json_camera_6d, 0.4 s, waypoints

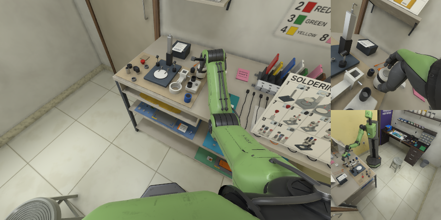R 206 -258 768, -4 30 95, 25 -92 30, 60, tips 15 9 124, 23 84 125, 6 84 125, -10 40 66. Base. Camera 609, 0 -58 -82
{"arm": {"position": [0.206, -0.258, 0.768], "rotation": [-0.968, -0.249, 0.032, 0.247, -0.922, 0.298], "gripper": 0.060, "thumb": [0.015, 0.009, 0.124], "index": [0.023, 0.084, 0.125], "middle": [0.006, 0.084, 0.125], "ring": [-0.010, 0.040, 0.066]}, "base": [0.000, 0.000, 0.000]}

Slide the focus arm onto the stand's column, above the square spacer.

{"arm": {"position": [0.128, -0.259, 0.808], "rotation": [-0.804, -0.573, -0.161, 0.482, -0.785, 0.388], "gripper": 0.060, "thumb": [0.015, 0.009, 0.124], "index": [0.023, 0.084, 0.125], "middle": [0.006, 0.085, 0.125], "ring": [-0.010, 0.041, 0.065]}, "base": [0.000, 0.000, 0.000]}
